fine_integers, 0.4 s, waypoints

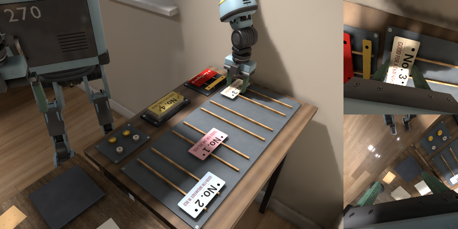R 425 -80 254, 0 0 -100, 0 100 0, 110. L 210 637 19, 0 0 -100, 87 49 0, 57. Base. Camera 976 110 627, -73 24 -64, 32 95 -2
42469,-8011,25444,8,31414,0,11000,21026,63733,1898,15798,27149,4,5713,0,0,0

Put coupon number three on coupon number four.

42468,-8013,25448,7,31413,1,11000,21108,62207,6967,15794,27149,9,5111,-1,10,0
